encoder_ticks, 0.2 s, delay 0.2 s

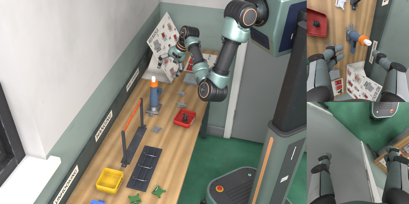R joints -13 104 113 -82 73 113, 408 -457 413, 0 0 -100, 0 100 0, 126, tips 0 -75 146, 12 74 147, -12 74 147. L joints -11 20 129 -1 -103 -125, 398 365 265, 27 33 -91, 60 67 42, 69, tips 0 44 145, 12 -43 147, -12 -42 146. Torso joints 918. Base. Camera -872 1089 1233, 70 -35 -63, -46 -89 -1
1905,3233,3332,1117,2878,3335,126,0,-75,146,12,74,147,-12,74,147,1925,2279,3515,2037,873,620,69,0,44,145,12,-43,147,-12,-42,146,918,0,0,2048

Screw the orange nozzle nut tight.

done
